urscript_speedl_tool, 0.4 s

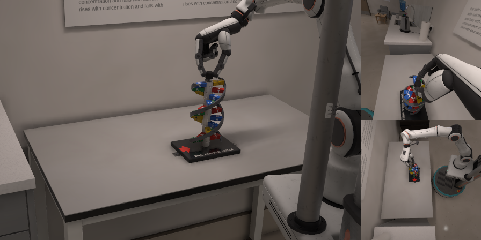R 111 510 1650, -7 91 -41, -99 -2 13, 8, tips 22 45 176, 31 84 179, 9 64 90, -14 61 79, -31 59 73. Camera 794, 1 38 92, 100 -3 0

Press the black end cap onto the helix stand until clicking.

speedl(in_tool([-0.007, -0.002, 0.017, 0.00, 0.00, 0.00]), a=5)
rq_move(255)
set_thumb([0.000, 0.000, 0.000])
set_index([0.000, -0.005, -0.001])
set_middle([0.000, 0.000, 0.000])
set_ring([0.000, 0.000, 0.000])
set_little([0.000, 0.000, 0.000])
